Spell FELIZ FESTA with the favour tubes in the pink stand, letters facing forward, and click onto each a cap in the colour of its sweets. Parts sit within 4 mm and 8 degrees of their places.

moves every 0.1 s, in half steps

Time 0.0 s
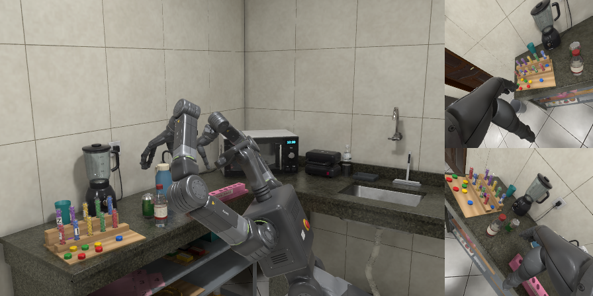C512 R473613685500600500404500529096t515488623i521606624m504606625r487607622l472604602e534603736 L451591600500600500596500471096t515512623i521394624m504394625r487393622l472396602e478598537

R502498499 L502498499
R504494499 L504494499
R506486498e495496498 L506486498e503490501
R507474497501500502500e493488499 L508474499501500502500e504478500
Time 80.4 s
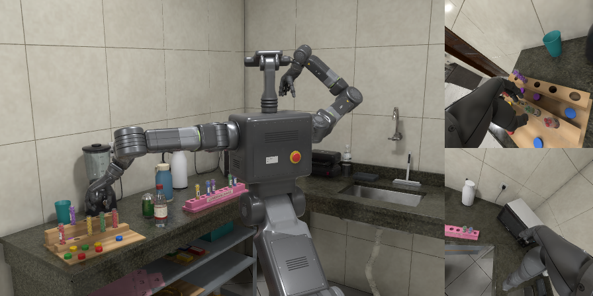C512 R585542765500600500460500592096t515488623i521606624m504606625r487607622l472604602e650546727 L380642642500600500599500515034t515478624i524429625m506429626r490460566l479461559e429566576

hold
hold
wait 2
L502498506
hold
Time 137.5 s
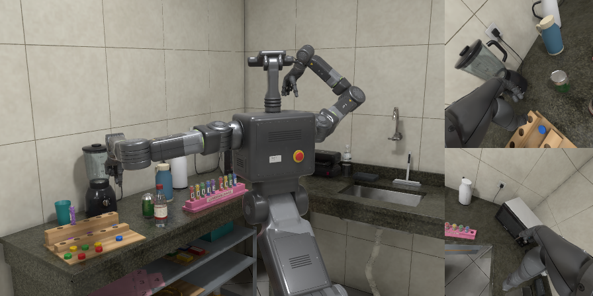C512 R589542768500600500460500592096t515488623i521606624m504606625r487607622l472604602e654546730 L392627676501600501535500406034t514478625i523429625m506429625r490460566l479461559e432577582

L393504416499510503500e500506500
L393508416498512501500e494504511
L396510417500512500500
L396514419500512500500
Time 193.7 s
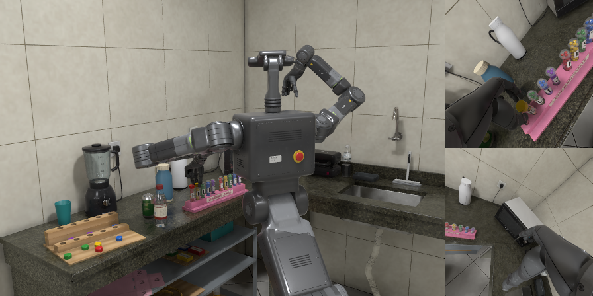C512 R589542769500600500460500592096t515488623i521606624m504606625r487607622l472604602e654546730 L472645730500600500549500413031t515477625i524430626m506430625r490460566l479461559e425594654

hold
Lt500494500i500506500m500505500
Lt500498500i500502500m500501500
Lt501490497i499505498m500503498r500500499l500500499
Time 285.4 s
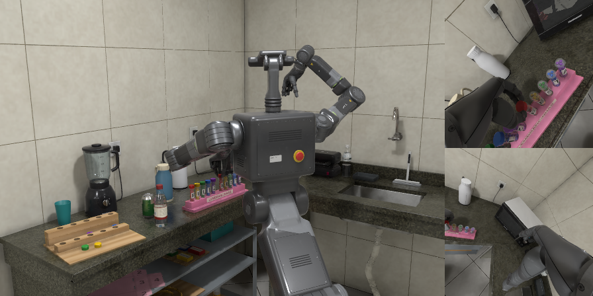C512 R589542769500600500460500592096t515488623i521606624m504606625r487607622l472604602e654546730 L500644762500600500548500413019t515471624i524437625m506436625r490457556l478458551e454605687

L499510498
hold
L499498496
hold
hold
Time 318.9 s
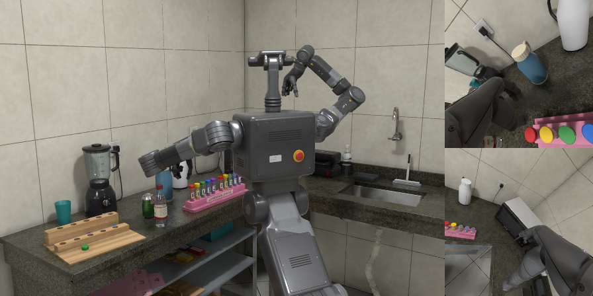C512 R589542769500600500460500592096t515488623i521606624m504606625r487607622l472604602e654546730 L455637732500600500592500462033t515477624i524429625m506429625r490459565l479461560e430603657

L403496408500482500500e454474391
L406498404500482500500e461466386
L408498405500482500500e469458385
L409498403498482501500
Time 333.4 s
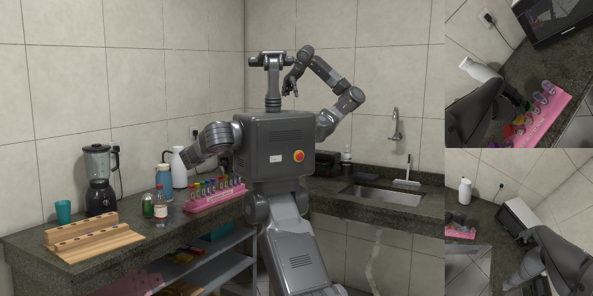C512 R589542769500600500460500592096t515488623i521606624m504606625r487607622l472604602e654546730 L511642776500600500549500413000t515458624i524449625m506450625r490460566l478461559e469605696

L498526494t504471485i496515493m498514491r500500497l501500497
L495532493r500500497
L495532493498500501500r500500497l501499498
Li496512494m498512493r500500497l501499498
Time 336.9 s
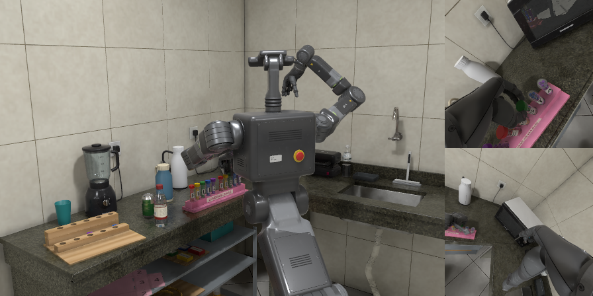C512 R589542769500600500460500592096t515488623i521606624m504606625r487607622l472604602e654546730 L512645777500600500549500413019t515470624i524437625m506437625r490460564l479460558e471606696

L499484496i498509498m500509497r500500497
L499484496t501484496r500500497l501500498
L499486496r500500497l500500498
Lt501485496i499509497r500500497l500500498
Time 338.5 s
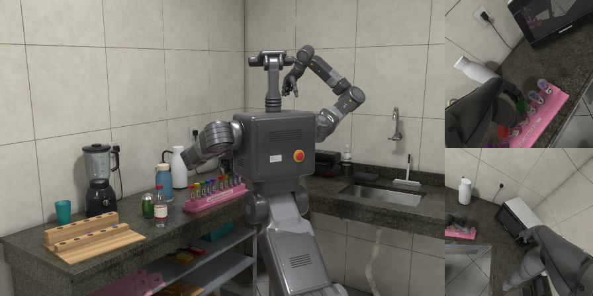C512 R589542769500600500460500592096t515488623i521606624m504606625r487607622l472604602e654546730 L512645776501600500548500412019t515471624i524437626m506437626r490458556l478458551e470606696

L499500498
hold
Lt501490497
hold
Lt500495499i500502499m500502499
L499500498t500500501i500499500m500500501
Lt500501500m500499500
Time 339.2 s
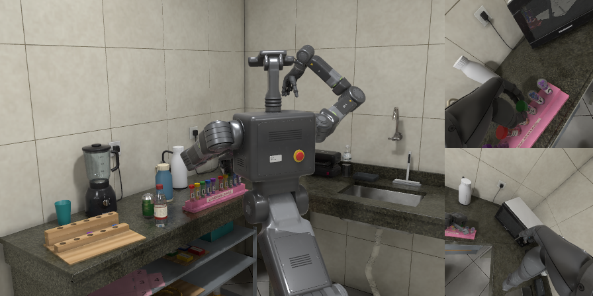C512 R589542769500600500460500592096t515488623i521606624m504606625r487607622l472604602e654546730 L513645777501600500548500412022t515473625i524436625m506436626r490457556l478458551e470606696

L499502496t500501500i500498500m500498500
Lt500502499i500498500m500498499
Lt500502500i500497500m500497500
L499486498t500505500i500494500m500494500r500502503l500501503
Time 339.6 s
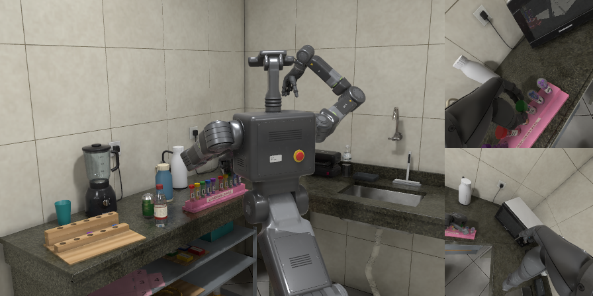C512 R589542769500600500460500592096t515488623i521606624m504606625r487607622l472604602e654546730 L512646776501600500548500412027t515475624i524433626m507433626r490457556l478458551e470606696

L499468498501500502500t500503500i500495500r500503504
L491456488501496502500r500502506l501502506
L474454474500488500500
L449460454500478500500l500500503e460490486
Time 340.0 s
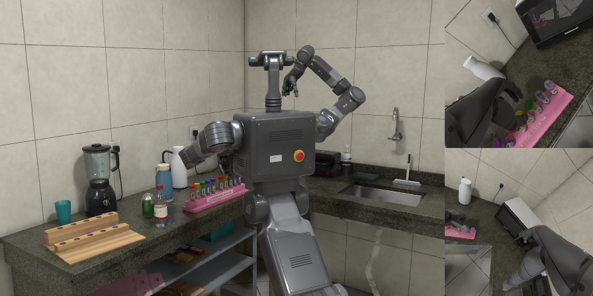C512 R589542769500600500460500592096t515488623i521606624m504606625r487607622l472604602e654546730 L509638774500600500553500415033t515477624i524428626m507429626r490460563l479461557e468604696

L426466433500468500500r500500502l500500502e444498473
L411476417498460501500r500500502l500500502e437506461
L401482410498456501500r500500502e438514452
L401486410498456501500r500500502e440514447
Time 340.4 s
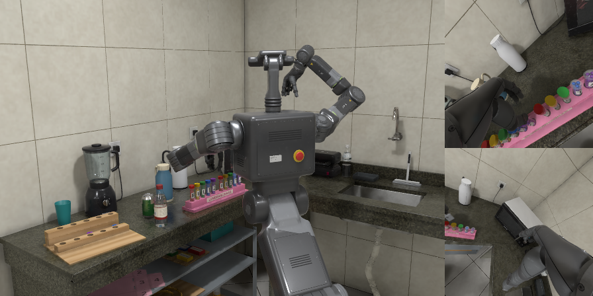C512 R589542769500600500460500592096t515488623i521606624m504606625r487607622l472604602e654546730 L491634758500600500574500433034t515477624i524428626m507429626r490460565l478461559e456605688

L401490408500456500500e433500445
L401492408500456500500e416460445
L399494409498456501500e407426445
L398494407498454501500e413416440
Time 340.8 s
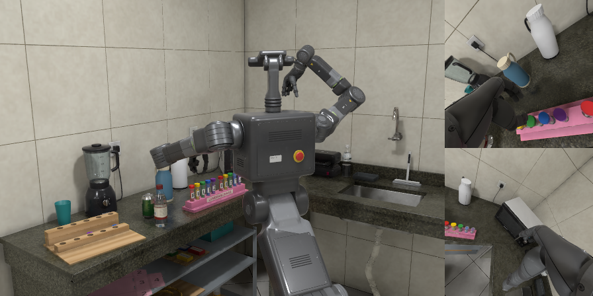C512 R589542769500600500460500592096t515488623i521606624m504606625r487607622l472604602e654546730 L472632740499600501591501458034t515477624i524428626m507429626r490460566l478461559e440599677

L398496407497454499500e424428429
L398496407499454498500e434440421
L398498407499456498500e442450414
L398498407498456501500e450452412
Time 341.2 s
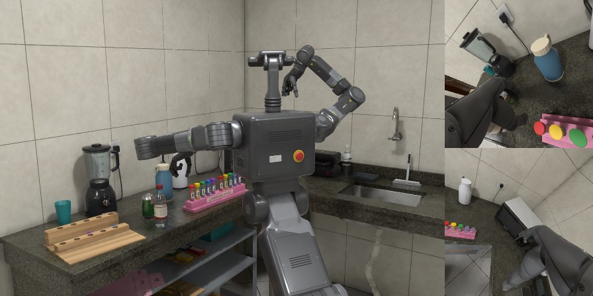C512 R589542769500600500460500592096t515488623i521606624m504606625r487607622l472604602e654546730 L452632722500600501599500487034t515477624i524428626m507429626r490460566l478461559e426587661

L401498408498456501500e459444413
L401500408498454501500e467442412
L401504408500456500500e472454403
L401508408500456500500
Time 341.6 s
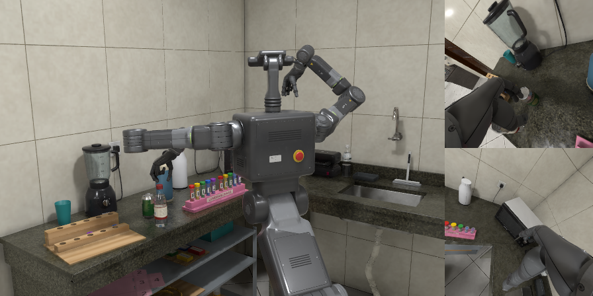C512 R589542769500600500460500592096t515488623i521606624m504606625r487607622l472604602e654546730 L432633704500600501598500518034t515477624i524428626m507429626r490460566l478461559e419576643

L401512410500456500500
L401512410498456501500
L401518410498456501500
L405526413500458500500
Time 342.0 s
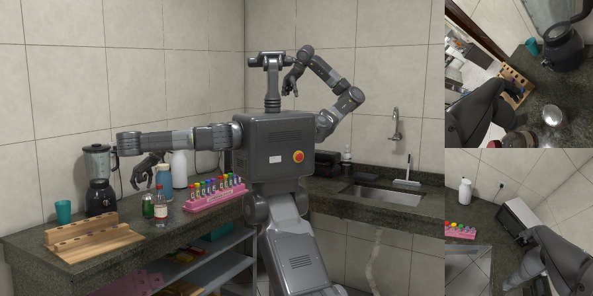C512 R589542769500600500460500592096t515488623i521606624m504606625r487607622l472604602e654546730 L412636686500600500588500547034t515477624i524428626m507429626r490460566l478461559e417576624

L405534413500458500500
L408544416500460500500
L413558423498460501500
L428570434499468503500
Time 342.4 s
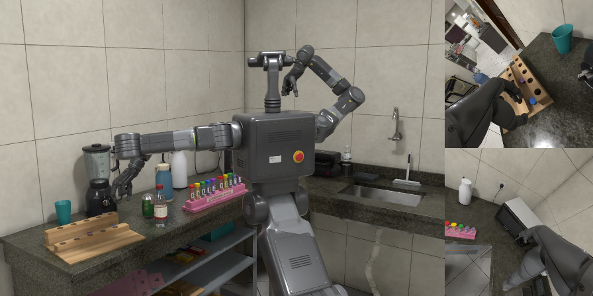C512 R589542768500600500460500592096t515488623i521606624m504606625r487607622l472604602e654546730 L394647669500600500572500570034t515477624i524428626m507429626r490460566l478461559e419576613

L446580453501476502500
L467576470501484502500
L486560486
L496538495
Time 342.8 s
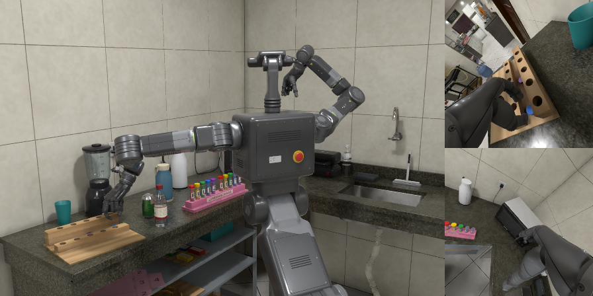C512 R589542769500600500460500592096t515488623i521606624m504606625r487607622l472604602e654546730 L388661664500600500565500576034t515477624i524428626m507429626r490460566l478461559e419579614

hold
L501502502500500500500
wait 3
L503498501
L503498503
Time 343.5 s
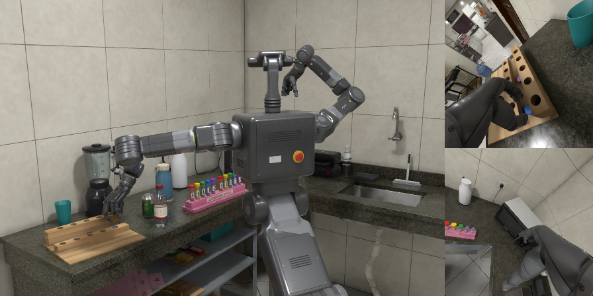C512 R589542769500600500460500592096t515488623i521606624m504606625r487607622l472604602e654546730 L388662664500600500565500576034t515477624i524428626m507429626r490460566l478461559e419579614

hold
hold
L501498502
hold
hold
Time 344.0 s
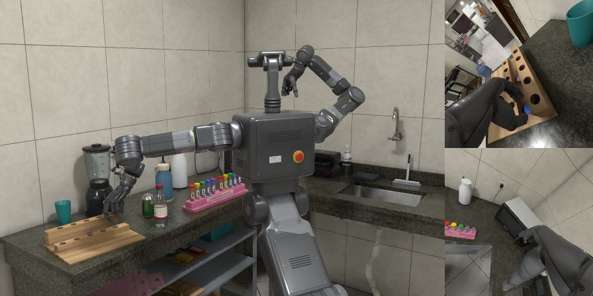C512 R589542769500600500460500592096t515488623i521606624m504606625r487607622l472604602e654546730 L388662664500600500565500576034t515477624i524428626m507429626r490460566l478461559e419580615

L500510500
L500522500
L500530500
L501532502e499504518
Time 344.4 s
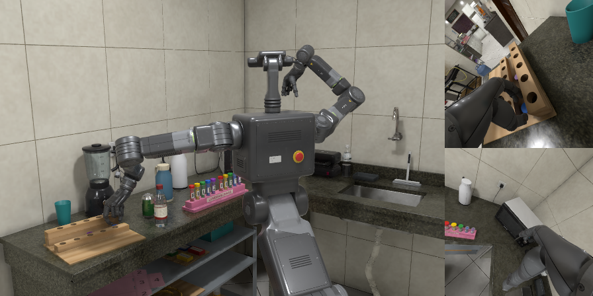C512 R589542769500600500460500592096t515488623i521606624m504606625r487607622l472604602e654546730 L388667664500600500565500576034t515477624i524428626m507429626r490460566l478461559e419581616

L500530500
L500524500
L502514499
hold
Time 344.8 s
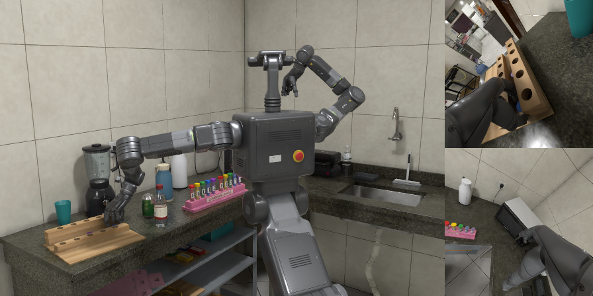C512 R589542769500600500460500592096t515488623i521606624m504606625r487607622l472604602e654546730 L388671664500600500565500576034t515477624i524428626m507429626r490460566l478461559e419582619

hold
L500498500
hold
Lt500495500i500506500m500506500
hold
Li500506500m500506500
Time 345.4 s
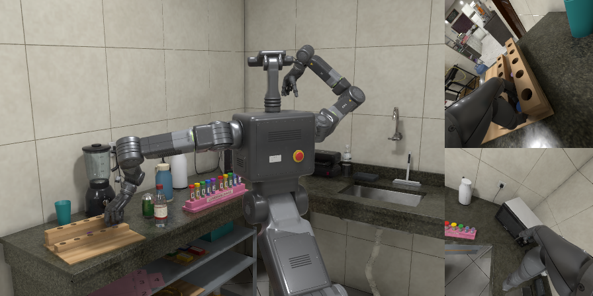C512 R589542769500600500460500592096t515488623i521606624m504606625r487607622l472604602e654546730 L388671664500600500565500576024t515473624i524434626m507434626r490460566l478461559e419582619

Lt500496500i500505500m500505500
Lt500496500
Lt500495499i499503499m500503499
Lt501485495i498507497m499507496r500500498l501500498
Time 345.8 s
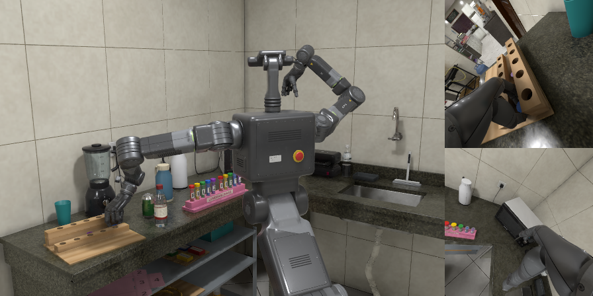C512 R589542769500600500460500592096t515488623i521606624m504606625r487607622l472604602e654546730 L388671664500600500565500576021t515472625i524436626m507437626r490460566l478461559e419582619

Lt502479493i498510496m499510495r500500497
L500490500t502483494i499508497m499508496l501500497
L500474500t502483495i499509498m500508497r500500497
L503452501500502500500t502483495m500509497r500500497l500500498
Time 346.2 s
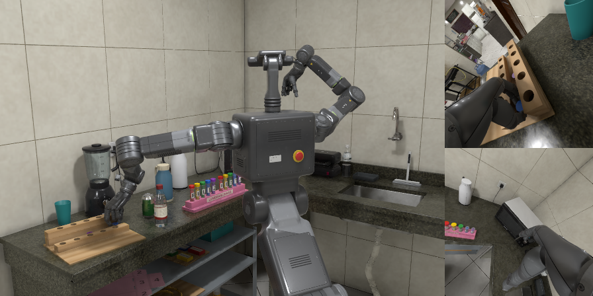C512 R589542769500600500460500592096t515488623i521606624m504606625r487607622l472604602e654546730 L388668664500600500565500576018t515471624i524437625m506437625r490460562l479460556e419581618

L506434504t502482495i498510498r500500497l500500498
L516418513500506500500
L531406529500512500500t501484495i499509497m500508497r500500497l500499498
L551404546499522498500t501486496i499508497m500507497l500499498
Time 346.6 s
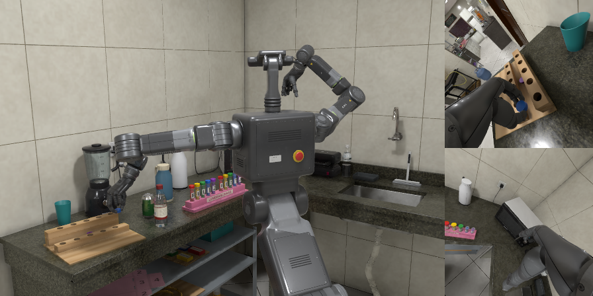C512 R589542768500600500460500592096t515488623i521606624m504606625r487607622l472604602e654546730 L392651668500600500570500572018t515471624i524437626m506437625r491460559l479460554e419577613

L569414565499530498500t501488497i499507498m500506498r500499498l500499498
L582430575500534500500i499506498r499499498l500499498
L588446581500536500500t501489497m500505498
L594458583500538500500i499506498r500499499l500499499e495500567
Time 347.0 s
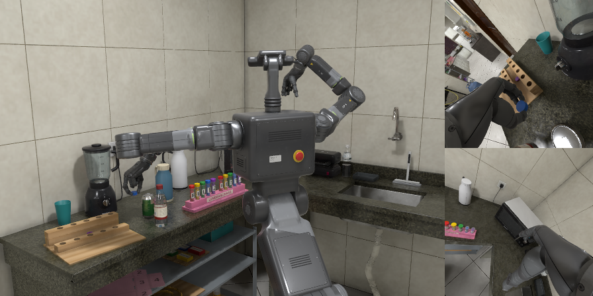C512 R589542769500600500460500592096t515488623i521606624m504606625r487607622l472604602e654546730 L408638683500600500585500553019t515471624i524437625m506437625r490459557l478459551e418576619

L595468587500540500500r500498499e496498575
L595474587500542500500i499505499
L597480586499542498500
L597484586499540498500e510502595
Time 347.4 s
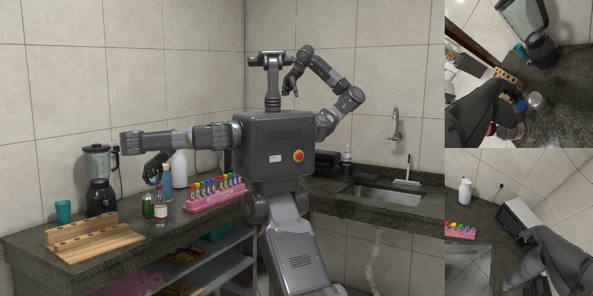C512 R589542769500600500460500592096t515488623i521606624m504606625r487607622l472604602e654546730 L428633700500600500596500527019t515471624i524437626m506437625r490457556l478458551e418577635

L599488590499540498500e516478605
L599490590502542499500e524452609
L598492588502542499500e531452604
L596494584500540500500e537476597
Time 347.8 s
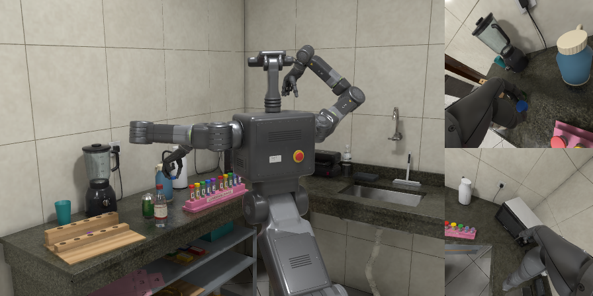C512 R589542769500600500460500592096t515488623i521606624m504606625r487607622l472604602e654546730 L447632719500600500600500498019t515471624i524437626m506437625r490457556l478458551e422570656

L597496586500540500500e542492593
L595498587502540499500e548498588
L597500586502542499500e553498584
L597498586501542497500e557498578
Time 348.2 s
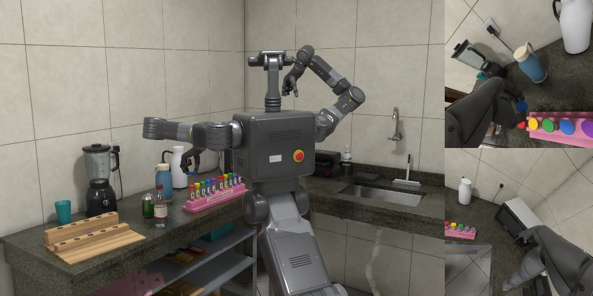C512 R589542769500600500460500592096t515488623i521606624m504606625r487607622l472604602e654546730 L467632736500600499595500470019t515471624i524437626m506437625r490457556l478458551e432569675

L596500584502542499500e560502573
L596500584502540499500e562502568
L596502584500540500500e567502566
L595498587502542499500e572502562
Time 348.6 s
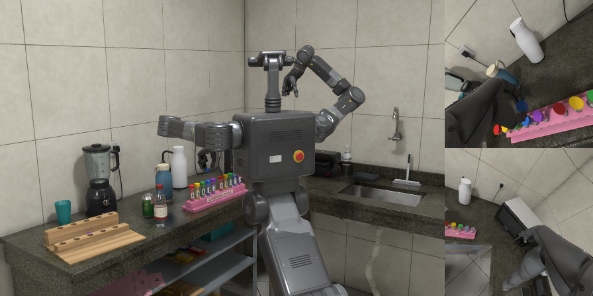C512 R589542769500600500460500592096t515488623i521606624m504606625r487607622l472604602e654546730 L487632754500600499583500444019t515471624i524437626m506437625r490457556l478458551e445569690

L594500585502542499500e568514552
L594502585502542499500
L594506585502540499500
L589506583502538499500
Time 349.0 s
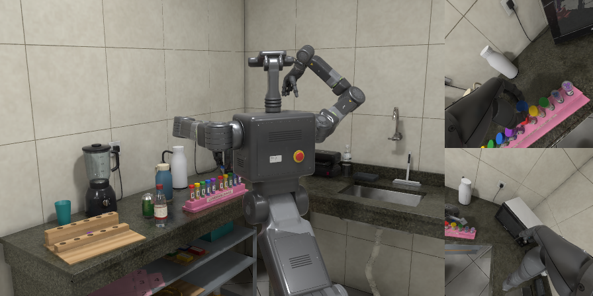C512 R589542769500600500460500592096t515488623i521606624m504606625r487607622l472604602e654546730 L506633772500600499564500423019t515471624i524437626m506437625r490457556l478458551e460572700

L584510574502536499500e576512534
L564512558502530499500e564510526
L543514539502520499500e545518514
L522512522502512499500e527524509
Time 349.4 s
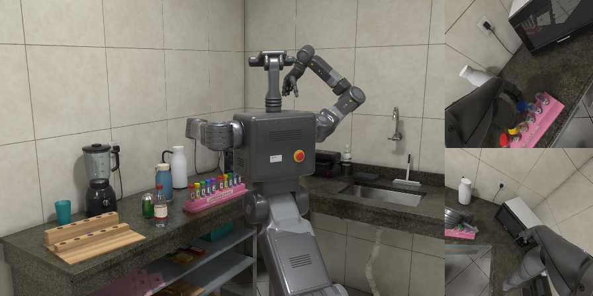C512 R589542769500600500460500592096t515488623i521606624m504606625r487607622l472604602e654546730 L519636783499600499549499413019t515471624i524437626m506437625r490457556l478458551e474574706

L507506508
hold
hold
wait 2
Lt502489497i498506498
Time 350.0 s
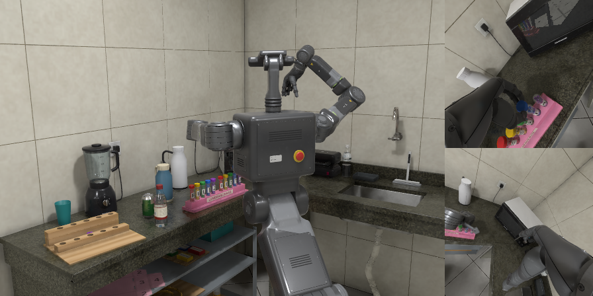C512 R589542769500600500460500592096t515488623i521606624m504606625r487607622l472604602e654546730 L519636784500600500548500412019t515471624i524437626m506437625r490457556l478458551e475576706

L496500495
hold
L496498495
Lt502487497i499507498
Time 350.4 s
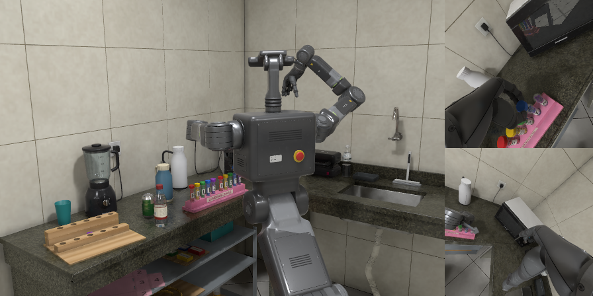C512 R589542769500600500460500592096t515488623i521606624m504606625r487607622l472604602e654546730 L519637783500600500548500412019t515471624i523437625m506437625r490457556l478458551e474577706

hold
Lt501486496
L501498497t501487496
L499508498e504516500
